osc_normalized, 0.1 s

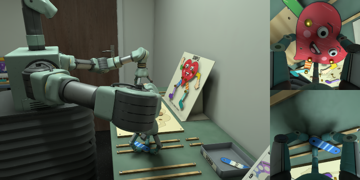R 394 -281 -5, 0 0 -100, -49 87 1, 40, tips 0 -28 132, 24 14 132, -24 14 133. L 611 288 59, 0 0 -100, 98 -21 0, 119, tips 0 71 147, 58 -29 148, -59 -29 148. Base. Camera 118 -885 477, 33 89 -32, 94 -35 0

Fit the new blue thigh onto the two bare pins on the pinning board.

[0.000, 0.000, 0.000, 0.000, 0.000, 0.000, 0.43, 0.000, 0.000, 0.000, 0.003, 0.004, 0.007, 0.000, 0.000, 0.000, 0.000, 0.000, 0.000, 0.000, 0.000, 0.000, -0.46, 0.000, 0.000, 0.000, 0.000, 0.000, 0.000, 0.000, 0.000, 0.000, 0.000, 0.000, 0.000]
